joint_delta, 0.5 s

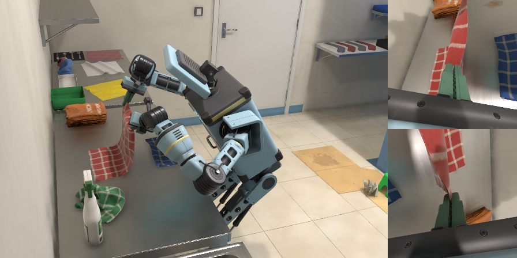R joints 135 24 -64 103 81 -112 -18, 516 -99 1134, 46 0 -89, 89 3 46, 2. L joints 111 51 -47 110 -73 69 -44, 516 137 1130, 29 -79 -54, -89 0 -46, 2. Torso joints 350. Base. Camera 737 1601 1887, -28 -84 -46, -95 30 3

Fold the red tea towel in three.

R536537413590606564597498 L438571505602526468540502 B500500500
